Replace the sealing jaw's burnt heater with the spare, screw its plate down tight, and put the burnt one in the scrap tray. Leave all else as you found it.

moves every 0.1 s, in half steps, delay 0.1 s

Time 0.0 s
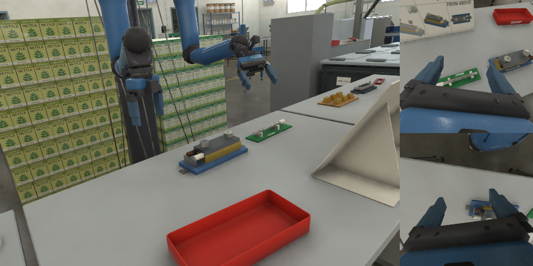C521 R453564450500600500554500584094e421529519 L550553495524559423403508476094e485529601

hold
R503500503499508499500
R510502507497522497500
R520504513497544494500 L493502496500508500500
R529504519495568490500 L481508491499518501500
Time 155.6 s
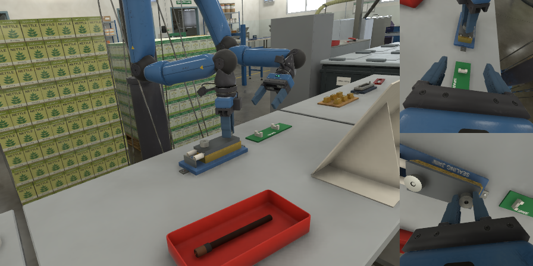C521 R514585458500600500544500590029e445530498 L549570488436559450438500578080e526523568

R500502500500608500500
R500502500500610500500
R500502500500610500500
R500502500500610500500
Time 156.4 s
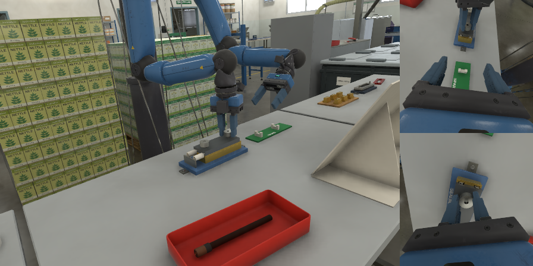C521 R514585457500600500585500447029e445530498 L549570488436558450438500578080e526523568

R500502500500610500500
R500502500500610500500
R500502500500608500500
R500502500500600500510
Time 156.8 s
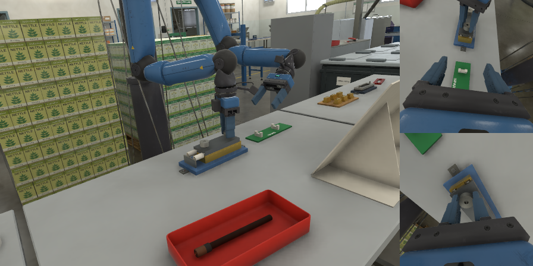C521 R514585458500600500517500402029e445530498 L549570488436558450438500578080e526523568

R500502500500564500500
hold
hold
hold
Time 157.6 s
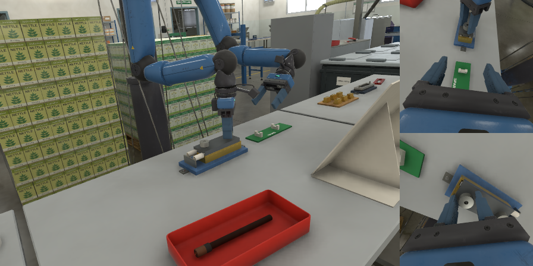C521 R514585457500600500493500400039e445530498 L549570488436558450438500578080e526523568

R500500500500390500500
R500500500500390500500
R500500500500392500500
R500500500500392500500
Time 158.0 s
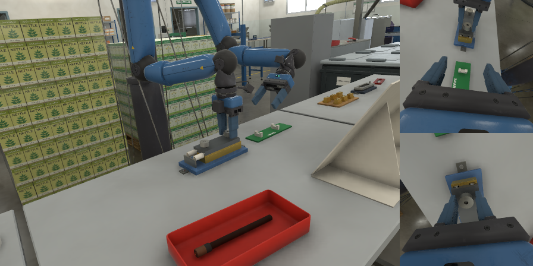C521 R514585457500600500569500428039e445530498 L549570488436558450438500578080e526523568

R498500501500390500500
R498500501500390500500
R500500500500390500500
R500498500500392500500
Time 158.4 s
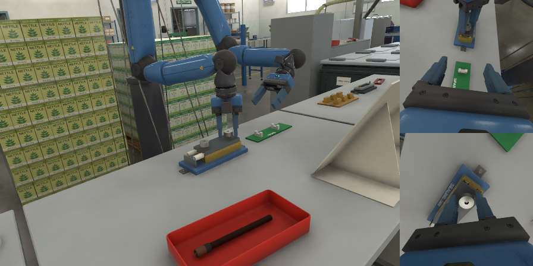C521 R514585458500600500600500503039e445530498 L549570488436558450438500578080e526523568

R500498500500392500500
R500500500500390500500
R500500500500390500500
R500500500500390500500
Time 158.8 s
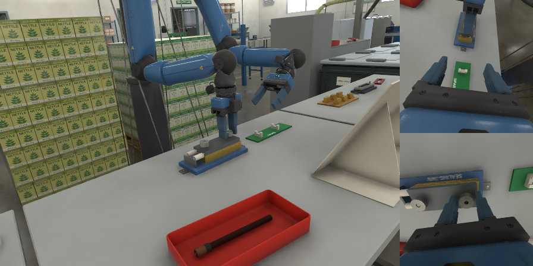C521 R514585458500600500565500576039e445530498 L549570488436558450438500578080e526523568

R500500500500390500500
R500500500498392501500
R500498500498392501500
R500498500500392500500
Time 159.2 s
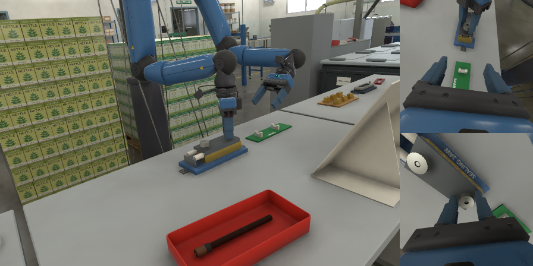C521 R514585458500600500487500599039e445530498 L549570488436558450438500578080e526523568

R500500500500390500500
R498500501500390500500
R498500501500390500500
R500500500500392500500
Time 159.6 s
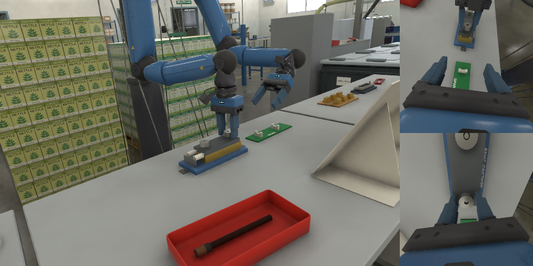C521 R514585458500600500418500557039e445530498 L549570488436558450438500578080e526523568

R500500500500392500500
R500498500500390500500
R500498500500390500500
R500500500500392500500
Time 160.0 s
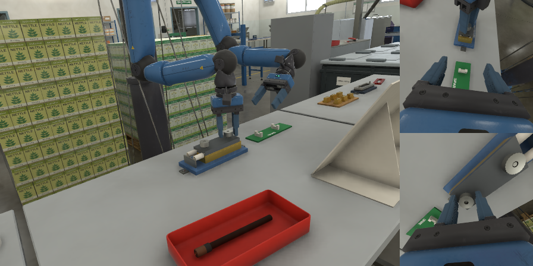C521 R514585458500600500403500477039e445530498 L549570488436558450438500578080e526523568

R500500500500398500481
R500500500500434500500
R500500500500474500500
hold
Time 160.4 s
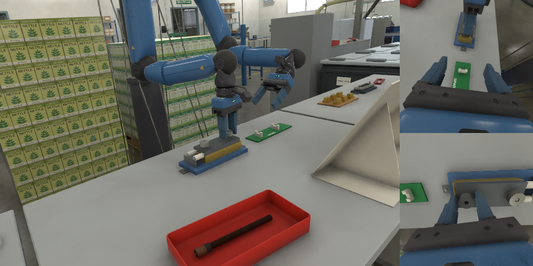C521 R514585458500600500433500426035e445530498 L549570488436558450438500578080e526523568

R500498500500498500500
hold
hold
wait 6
R500496500499548498500
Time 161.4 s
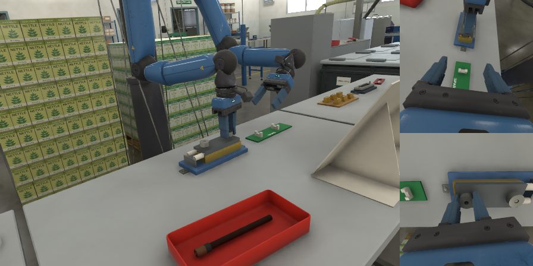C521 R514585458500600500434500425029e445530498 L549570488436558450438500578080e526523568

R500498500499594498500
R500498500500608500500
R500498500500608500500
R500498500500608500500
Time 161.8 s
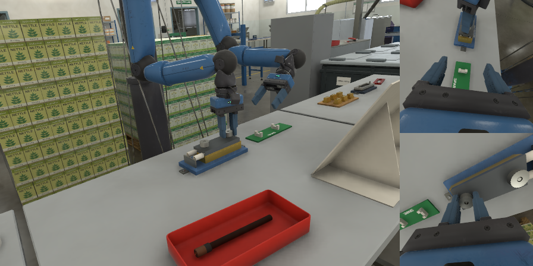C521 R514585457500600500404500471029e445530498 L549570488436558450438500578080e526523568

R500498500500610500500
R500498500500610500500
R500498500500608500500
R500498500500610500500
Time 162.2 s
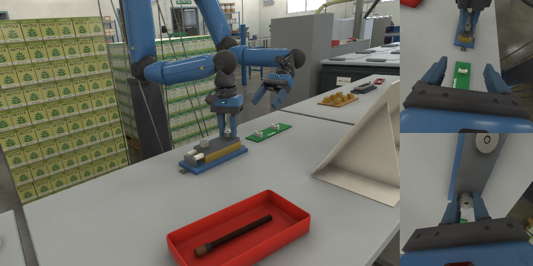C521 R514585458500600500414500551029e445530498 L549570488436558450438500578080e526523568

R500498500500610500500
R500498500500610500500
R500498500500610500500
R500498500500610500500
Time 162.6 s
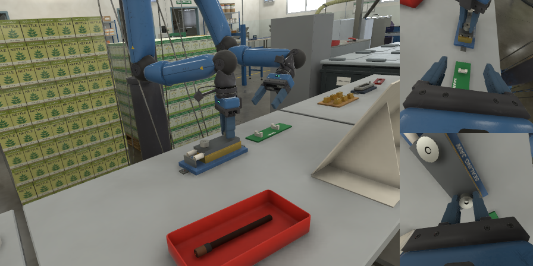C521 R514585458500600500481500598029e445530498 L549570488436558450438500578080e526523568

R500498500500608500500
R500498500500608500500
R500498500500610500500
R500498500500610500500
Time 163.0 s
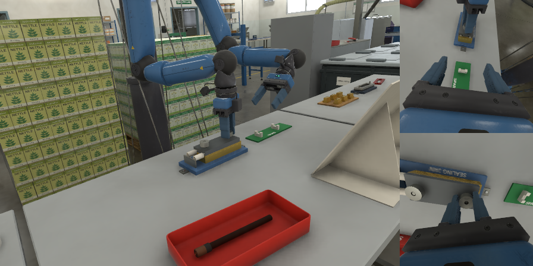C521 R514585458500600500560500580029e445530498 L549570488436558450438500578080e526523568

R500498500500610500500
R500498500500610500500
R500498500500610500500
R500498500500610500500
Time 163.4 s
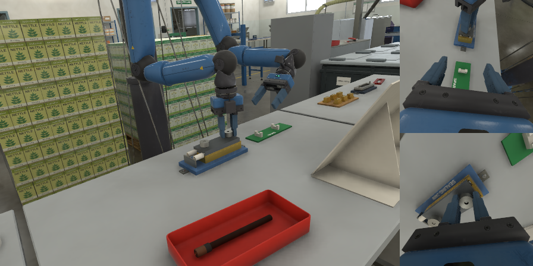C521 R514585458500600500600500509029e445530498 L549570488436558450438500578080e526523568

R500498500500608500500
R500498500500608500500
R500498500500610500500
R500498500500610500500
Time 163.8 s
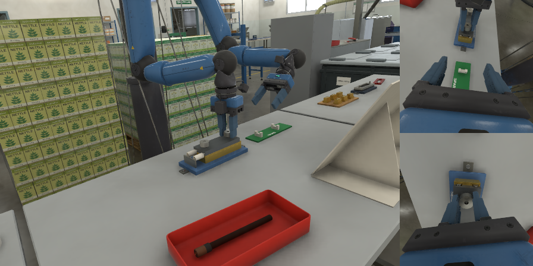C521 R514585458500600500574500432029e445530498 L549570488436558450438500578080e526523568

R500498500500610500500
R500498500500610500500
R500498500500602500510
R500498500500562500500
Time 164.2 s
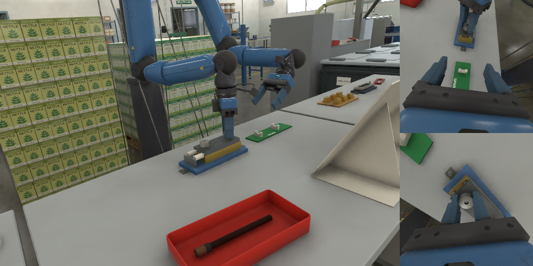C521 R514585458500600500499500400029e445530498 L549570488436558450438500578080e526523568

R500498500500522500500
hold
R498498501
hold
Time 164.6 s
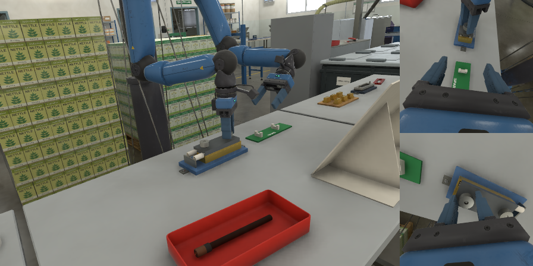C521 R514585457500600500471500404039e445530498 L549570488436558450438500578080e526523568

hold
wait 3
R500502500
hold
hold
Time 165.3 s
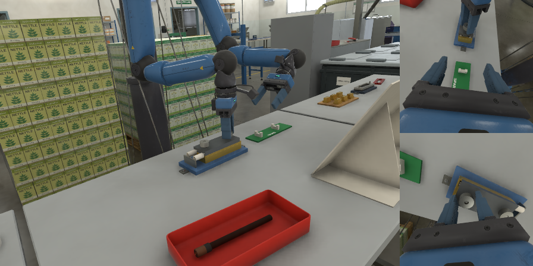C521 R514585458500600500471500404039e445530498 L549570488436558450438500578080e526523568

hold
R500498500500454500500
R500498500500408500500
R500500500500392500500
R498500501500390500500
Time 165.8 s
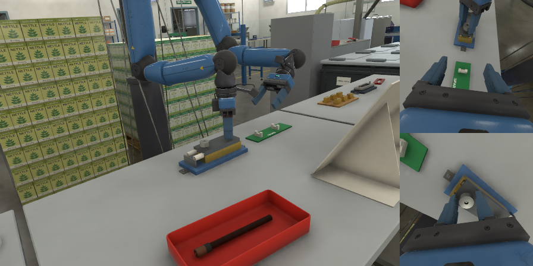C521 R514585458500600500505500400039e445530498 L549570488436558450438500578080e526523568

R498500501500390500500
R500500500500392500500
R500500500500392500500
R500498500500390500500
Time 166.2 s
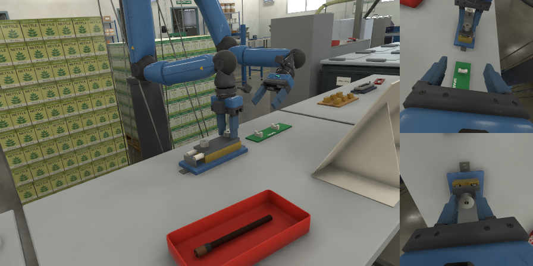C521 R514585458500600500577500437039e445530498 L549570488436558450438500578080e526523568

R500498500500392500500
R500500500500392500500
R500500500500390500500
R498500501500390500500
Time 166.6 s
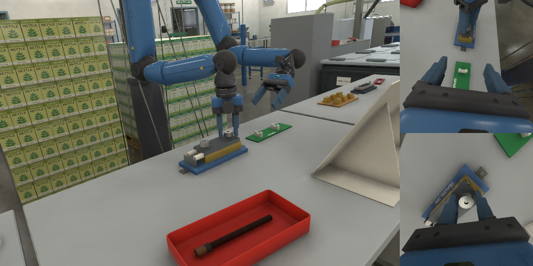C521 R514585458500600500599500514039e445530498 L549570488436558450438500578080e526523568

R498500501500392500500
R499500498500392500500
R499498498498392501500
R500498500498390501500
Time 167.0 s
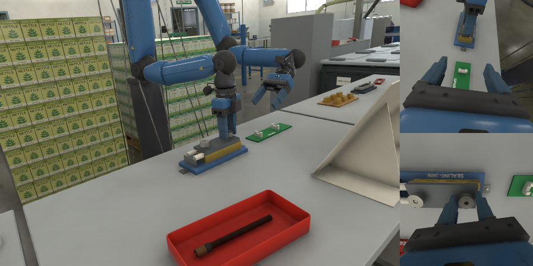C521 R514585458500600500556499583039e445530498 L549570488436558450438500578080e526523568

R501500502500390500500
R500500500500392500500
R500500500500392500500
R500500500500390500500
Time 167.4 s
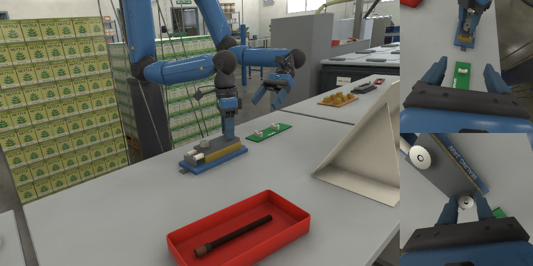C521 R514585458500600500476500597039e445530498 L549570488436558450438500578080e526523568

R500498500500390500500
R500498500500392500500
R500500500500392500500
R500500500500390500500
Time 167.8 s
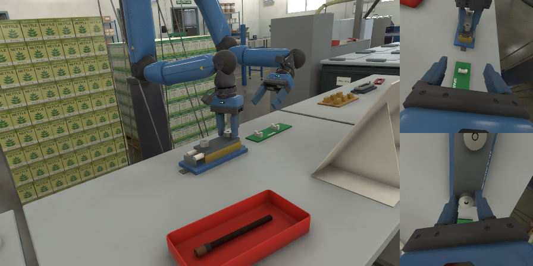C521 R514585458500600500412500548039e445530498 L549570488436558450438500578080e526523568

R500500500500390500500
R500500500500392500500
R498500501499392498500
R498498501499398498481
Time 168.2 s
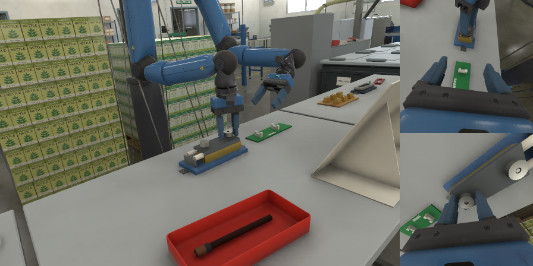C521 R514585458500600501406500467039e445530498 L549570488436558450438500578080e526523568

R500498500500434500500
R500500500500474500500
R500500500500494500500
hold
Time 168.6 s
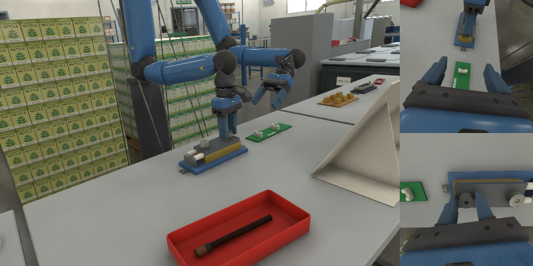C521 R514585458500600500434500425032e445530498 L549570488436558450438500578080e526523568

hold
hold
hold
R500500500500546500500
R500500500500592500500
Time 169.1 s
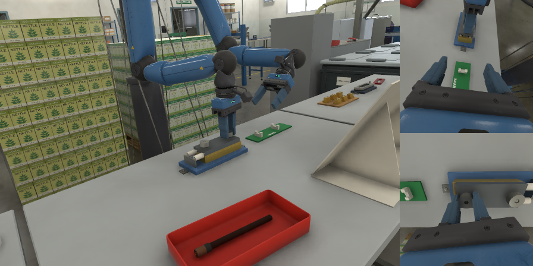C521 R514585458500600500431500428029e445530498 L549570488436558450438500578080e526523568

R500500500500608500500
R500500500500610500500
R500500500500610500500
R500500500500608500500
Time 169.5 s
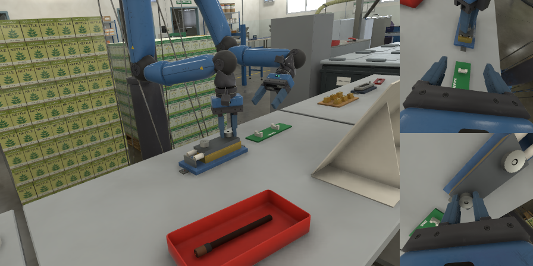C521 R514585458500600500400500502029e445530498 L549570488436558450438500578080e526523568

R500500500500608500500
R500500500500610500500
R500500500500610500500
R500500500500610500500
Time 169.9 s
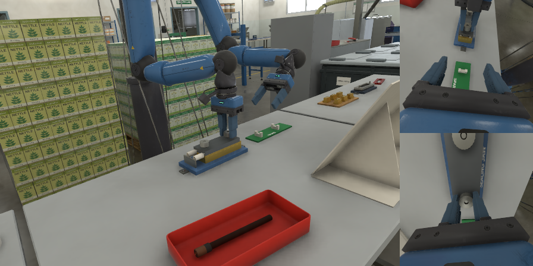C521 R514585458500600500434500575029e445530498 L549570488436558450438500578080e526523568

R500500500500610500500
R498500501500608500500
R498500501500610500500
R498500501500610500500
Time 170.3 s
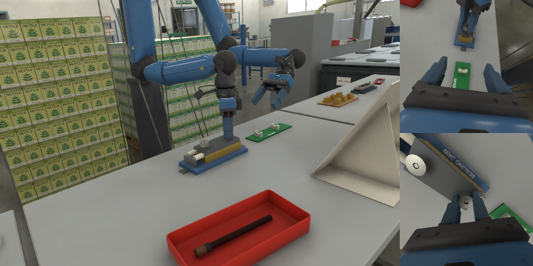C521 R514585458500600500511500599029e445530498 L549570488436558450438500578080e526523568

R498500501500608500500
R498500501500610500500
R498500501500610500500
R498500501500610500500
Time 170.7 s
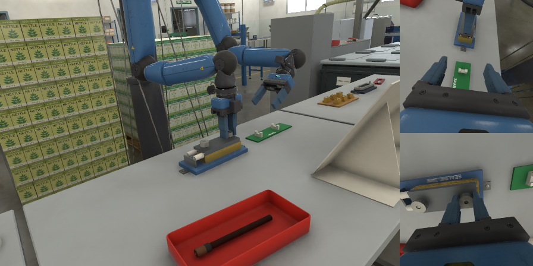C521 R514585457500600500582500558029e445530498 L549570488436558450438500578080e526523568

R498500501500610500500
R498500501500608500500
R498500501500608500500
R498500501500610500500
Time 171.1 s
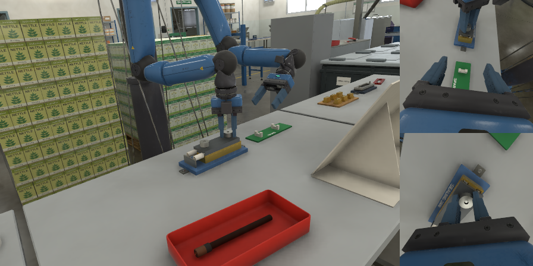C521 R514586457500600500598500479029e445530498 L549570488436558450438500578080e526523568

R500500500500610500500
R500500500500610500500
R500500500500610500500
R500500500500610500500
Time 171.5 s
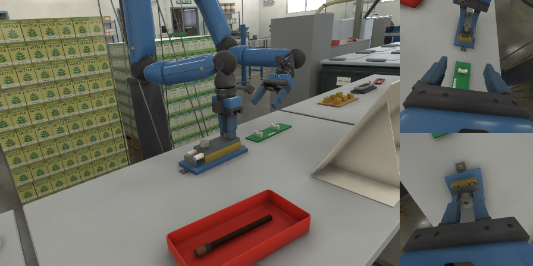C521 R514586458500600500549500413029e445530498 L549570488436558450438500578080e526523568

R500500500500608500500
R500500500500602500510
R500500500500564500500
hold
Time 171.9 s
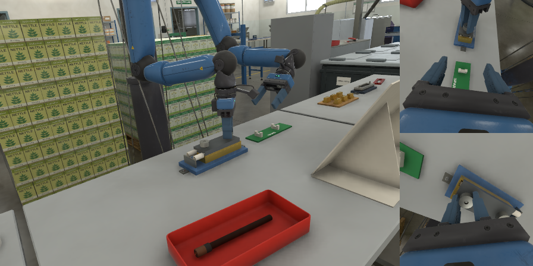C521 R514586458500600500475500403029e445530498 L549570488436558450438500578080e526523568

hold
R500500500500500500500
hold
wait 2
R500498500500454500500
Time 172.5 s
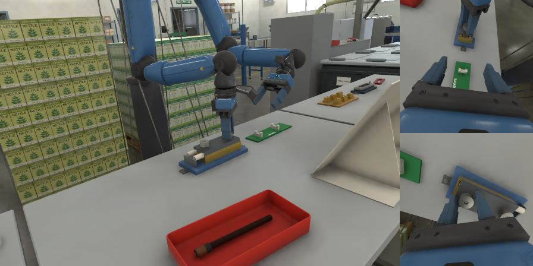C521 R514586458500600500472500404039e445530498 L549570488436558450438500578080e526523568

R500498500500408500500
R500498500500392500500
R500500500500392500500
R500500500500390500500
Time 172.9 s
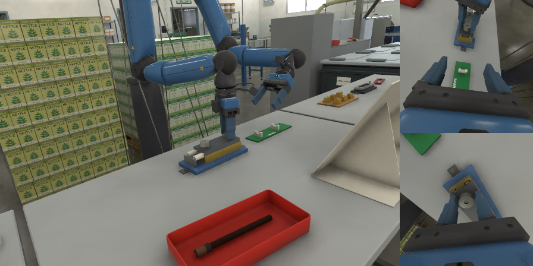C521 R514585458500600500536500407039e445530498 L549570488436558450438500578080e526523568

R500500500500390500500
R500500500500392500500
R500500500500392500500
R498498501500392500500
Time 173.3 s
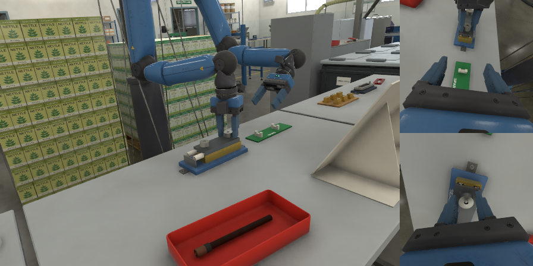C521 R514586457500600500593500464039e445530498 L549570488436558450438500578080e526523568

R498498501500392500500
R500500500500392500500
R500500500500390500500
R500500500500390500500
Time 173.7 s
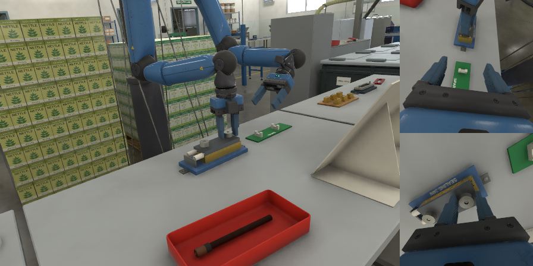C521 R514586458500600500590500544039e445530498 L549570488436558450438500578080e526523568

R500500500500392500500
R500500500500392500500
R500498500500392500500
R500498500500392500500
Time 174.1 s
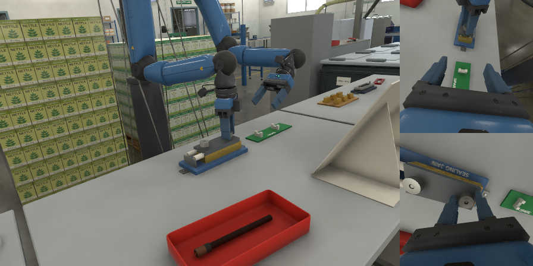C521 R514586458500600500528500596039e445530498 L549570488436558450438500578080e526523568

R500500500498390501500
R498500501498390501500
R500500500500392500500
R500500500500392500500
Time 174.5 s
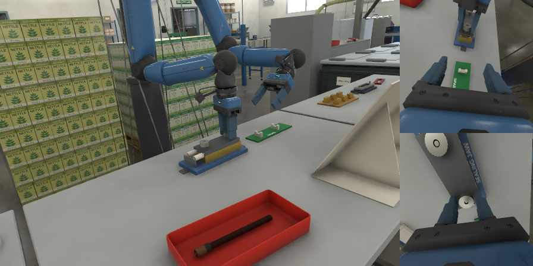C521 R514585458500600500447500585039e445530498 L549570488436558450438500578080e526523568

R500500500500392500500
R498500501500392500500
R500498500500392500500
R500498500500390500500
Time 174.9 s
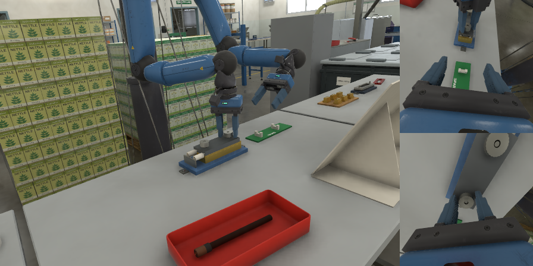C521 R514586458500600500402500519039e445530498 L549570488436558450438500578080e526523568

R500500500500390500500
R500500500500392500500
R500500500500400500481
R500500500500434500500
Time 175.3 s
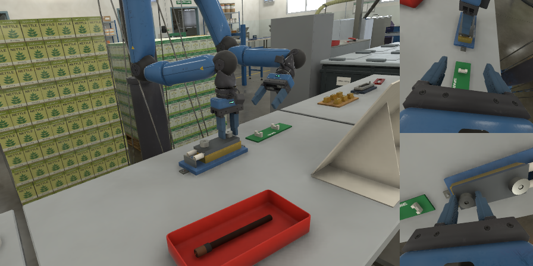C521 R514586458500600500420500441039e445530498 L549570488436558450438500578080e526523568

R500500500500472500500
hold
hold
R498498501
